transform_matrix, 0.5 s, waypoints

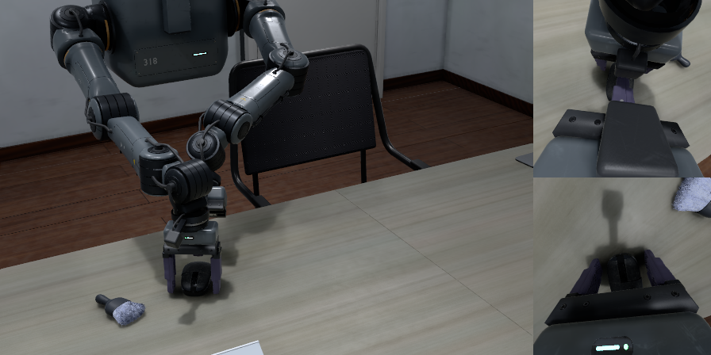R 731 -231 770, 7 -5 -100, -51 -86 0, 75. L 679 -199 814, 63 -39 -67, -52 -85 0, 0. Base. Camera 1921 -657 1557, -82 40 -41, 45 89 -2
right matrix: 0.856 -0.512 0.074 0.731 -0.510 -0.859 -0.047 -0.231 0.088 0.002 -0.996 0.770; gripper: 0.075
left matrix: 0.572 -0.523 0.633 0.679 -0.348 -0.853 -0.390 -0.199 0.743 0.003 -0.669 0.814; gripper: 0.000
base: 0.000 0.000 0.000

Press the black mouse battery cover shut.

right matrix: 0.838 -0.506 0.203 0.719 -0.509 -0.860 -0.044 -0.238 0.197 -0.067 -0.978 0.839
left matrix: 0.571 -0.524 0.632 0.649 -0.349 -0.852 -0.390 -0.148 0.743 0.002 -0.669 0.865; gripper: 0.063
base: 0.000 0.001 0.000
